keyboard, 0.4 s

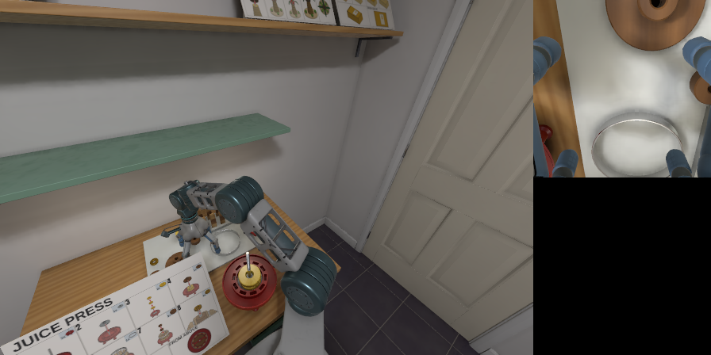R -282 693 513, 3 100 -4, 22 3 97, 145, tips 0 -82 157, 82 0 157, 0 82 158, -82 0 157. Base. Camera 782, 0 55 83, 100 0 0

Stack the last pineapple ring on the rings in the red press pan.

> a89 f12 w48 i1 q36 j2
